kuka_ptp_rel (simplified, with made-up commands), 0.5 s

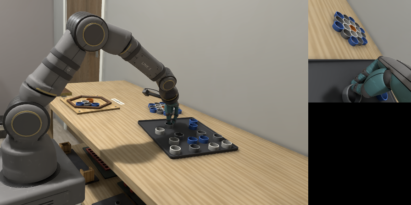R joints 16 26 15 98 21 25 -43, 573 28 21, 0 0 -100, 92 38 0, 0, tips 11 34 104, 17 41 105, 3 44 104. Torso joints 445. Base. Camera -71 -665 374, 60 75 -28, 79 -60 10

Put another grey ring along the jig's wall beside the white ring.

PTP_REL {A1 -0.83, A2 -4.80, A3 1.22, A4 1.55, A5 0.23, A6 2.92, A7 0.69}
SET_thumb({thumb_x 0.9, thumb_y -0.8, thumb_z 1.0})
